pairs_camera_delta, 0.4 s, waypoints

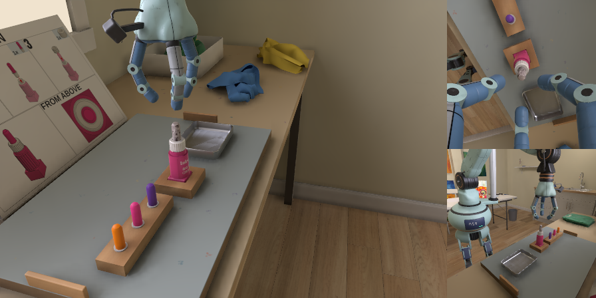R -84 -88 590, 2 87 49, -36 -45 81, 44, tips 0 -30 147, 26 15 147, -26 15 147. Base. Camera 417, -2 -87 -50

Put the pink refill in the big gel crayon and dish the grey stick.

position x=+2 y=+35 z=+23 rotation rx=+0.0 ry=-0.1 rz=-0.1 grip=-19 thumb thumb_x=+0 thumb_y=+4 thumb_z=-1 index index_x=-4 index_y=-3 index_z=-1 middle middle_x=+4 middle_y=-3 middle_z=-1
